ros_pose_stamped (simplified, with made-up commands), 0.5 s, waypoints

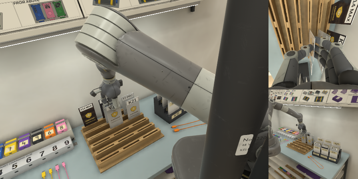R 534 405 189, 16 9 -98, 87 46 19, 0, tips 0 -12 176, 30 8 178, 0 8 178, -30 8 178. Camera -204 263 735, 85 2 -53, -5 -99 -11
pose: {position: {x: 0.5335, y: 0.4053, z: 0.1893}, orientation: {x: 0.511, y: 0.854, z: 0.082, w: 0.046}}
gripper: {position: 0.0000}
thumb: {thumb_x: 0.0000, thumb_y: -0.0117, thumb_z: 0.1755}
index: {index_x: 0.0303, index_y: 0.0082, index_z: 0.1778}
middle: {middle_x: 0.0000, middle_y: 0.0081, middle_z: 0.1781}
ring: {ring_x: -0.0303, ring_y: 0.0083, ring_z: 0.1779}

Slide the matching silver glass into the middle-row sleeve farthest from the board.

pose: {position: {x: 0.5226, y: 0.3606, z: 0.2639}, orientation: {x: 0.508, y: 0.857, z: 0.081, w: 0.042}}
thumb: {thumb_x: 0.0000, thumb_y: 0.0087, thumb_z: 0.1648}
index: {index_x: 0.0303, index_y: -0.0038, index_z: 0.1728}
middle: {middle_x: 0.0000, middle_y: -0.0049, middle_z: 0.1721}
ring: {ring_x: -0.0303, ring_y: -0.0037, ring_z: 0.1729}
